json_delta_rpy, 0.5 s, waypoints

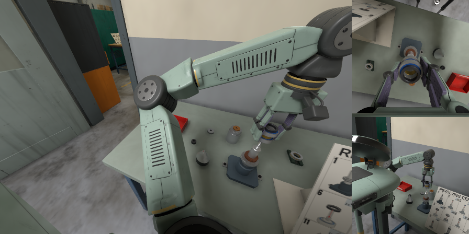R 571 -108 224, 0 0 -100, -26 97 0, 45. Base. Camera 234 36 481, 71 33 -62, 42 -91 0

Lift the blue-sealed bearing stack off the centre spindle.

{"arm": {"position": {"x": 98.6, "y": 1.5, "z": 13.2}, "rotation": {"roll": 0.1, "pitch": 0.0, "yaw": -4.5}, "grip": 0.28}}
